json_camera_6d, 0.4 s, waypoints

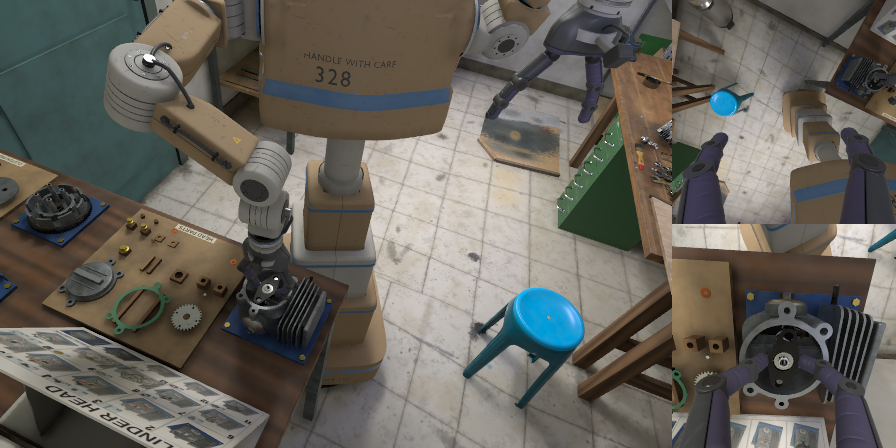R -139 128 820, -10 66 74, 93 33 -16, 32, tips 0 -26 145, 0 23 146. L 307 -167 605, -10 66 74, -99 0 -13, 126, tips 0 75 146, 0 -74 147. Base. Camera 790, 10 -66 -74
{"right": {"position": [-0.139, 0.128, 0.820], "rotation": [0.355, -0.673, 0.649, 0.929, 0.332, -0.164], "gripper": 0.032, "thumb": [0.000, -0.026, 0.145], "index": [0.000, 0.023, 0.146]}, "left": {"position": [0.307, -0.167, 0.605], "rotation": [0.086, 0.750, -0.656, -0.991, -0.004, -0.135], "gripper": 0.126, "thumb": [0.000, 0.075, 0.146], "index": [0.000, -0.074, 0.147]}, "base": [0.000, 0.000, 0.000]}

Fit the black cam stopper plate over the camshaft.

{"right": {"position": [-0.139, 0.129, 0.820], "rotation": [0.363, -0.668, 0.650, 0.926, 0.333, -0.176], "gripper": 0.038, "thumb": [0.000, -0.029, 0.146], "index": [0.000, 0.027, 0.146]}, "left": {"position": [0.306, -0.167, 0.605], "rotation": [0.086, 0.749, -0.657, -0.991, -0.004, -0.135], "gripper": 0.126, "thumb": [0.000, 0.075, 0.146], "index": [0.000, -0.074, 0.147]}, "base": [0.000, 0.000, 0.000]}
